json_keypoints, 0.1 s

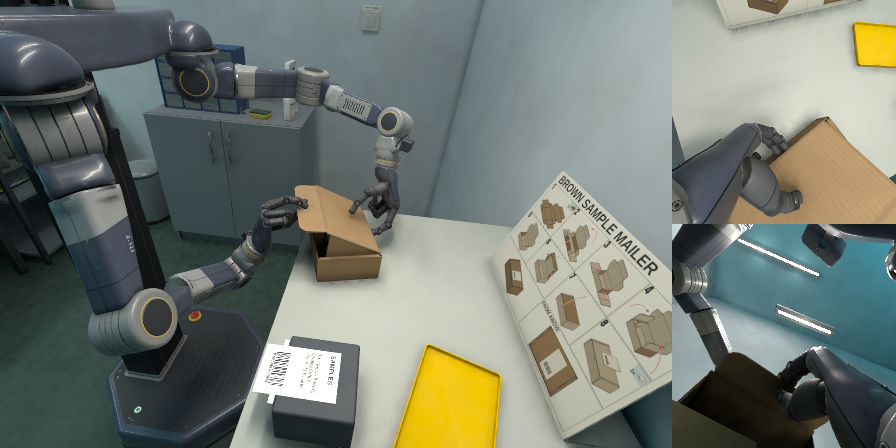R 396 9 924, 91 29 29, -27 -10 96, 0, tips 15 44 122, 24 55 125, 6 56 124, -10 43 56, -22 42 51. L 537 50 884, -64 -44 -64, -72 4 69, 60, tips 15 -10 124, 24 -85 125, 6 -86 125, -10 -40 66, -22 -39 59. Base. Camera 527 -619 1319, -7 82 -56, 99 13 6
{"right": {"points": [286.0, -25.0, 889.5, 398.4, 10.1, 914.5, 392.9, 8.2, 933.7], "thumb": [15.3, 44.1, 121.8], "index": [23.9, 55.0, 125.1], "middle": [6.2, 55.5, 124.3], "ring": [-10.3, 43.1, 56.2], "little": [-21.8, 41.6, 50.8]}, "left": {"points": [613.1, 103.1, 960.3, 507.8, 52.3, 911.7, 565.9, 48.7, 856.2], "thumb": [14.8, -10.2, 124.2], "index": [23.8, -84.8, 125.0], "middle": [6.2, -86.4, 125.3], "ring": [-10.2, -40.3, 65.7], "little": [-21.6, -39.1, 59.4]}, "base": [0.0, 0.0, 0.000]}

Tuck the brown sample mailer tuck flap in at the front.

{"right": {"points": [296.0, -22.3, 885.1, 407.9, 11.9, 913.6, 401.9, 10.0, 932.5], "thumb": [21.3, 78.2, 99.7], "index": [18.9, 32.2, 113.8], "middle": [4.1, 34.6, 112.3], "ring": [-10.6, 42.6, 55.8], "little": [-21.4, 41.5, 50.7]}, "left": {"points": [608.7, 100.2, 957.0, 507.1, 49.9, 905.7, 553.3, 46.3, 859.5], "thumb": [14.9, -10.1, 124.2], "index": [23.6, -78.4, 124.6], "middle": [6.1, -74.4, 124.3], "ring": [-10.2, -40.3, 65.8], "little": [-21.3, -39.1, 59.5]}, "base": [0.1, -0.1, 0.000]}
